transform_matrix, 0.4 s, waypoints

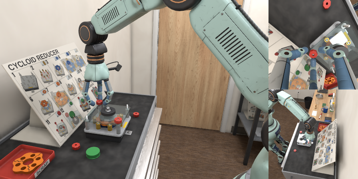R 522 -225 1051, -1 0 -100, -29 96 0, 34, tips 0 -25 146, 22 12 147, -22 13 146. Base. Camera 222 431 1380, 22 -90 -37, -97 -24 0
matrix: -0.956 -0.295 -0.013 0.522 -0.295 0.956 -0.003 -0.225 0.014 0.001 -1.000 1.051; gripper: 0.034; thumb: 0.000 -0.025 0.146; index: 0.022 0.012 0.147; middle: -0.022 0.013 0.146
base: 0.000 0.000 0.000

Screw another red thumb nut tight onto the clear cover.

matrix: -0.701 -0.713 -0.014 0.522 -0.713 0.701 -0.004 -0.225 0.013 0.007 -1.000 1.050; middle: -0.022 0.012 0.147
